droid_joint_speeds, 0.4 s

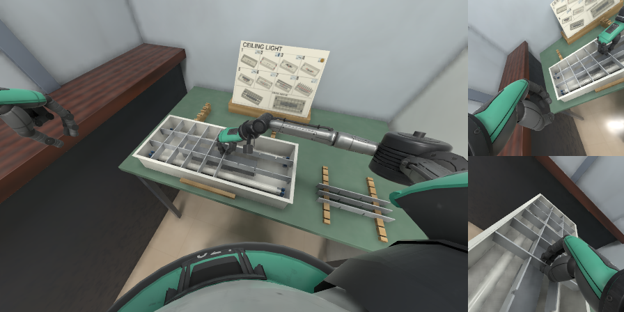R joints 54 45 -74 94 78 -37 -21, 491 -66 88, 6 12 -99, 50 86 13, 0, tips 15 40 123, 23 52 125, 6 52 125, -10 43 56, -22 42 51. L joints 13 66 12 126 75 -87 11, 408 309 340, 0 0 -100, -94 35 0, 18, tips 15 -30 124, 24 -63 125, 6 -64 125, -10 -40 66, -21 -40 59. Torso joints 363. Base. Head -12 51. Camera 86 -16 594, 60 -13 -79, -20 -98 1

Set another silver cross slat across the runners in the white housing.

[-0.01, -0.01, 0.00, -0.01, 0.00, 0.01, -0.01, 1.00, -0.015, -0.085, 0.052, 0.012, 0.049, 0.026, 0.002, 0.042, 0.027, 0.000, 0.000, 0.000, 0.000, 0.000, 0.000, 0.00, 0.00, 0.00, 0.00, 0.00, 0.00, 0.00, 0.81, 0.000, 0.000, 0.000, 0.000, 0.000, 0.000, 0.000, 0.000, 0.000, 0.000, 0.000, 0.000, 0.000, 0.000, 0.000, 0.000, 0.000, 0.000, 0.000, 0.00, 0.00]
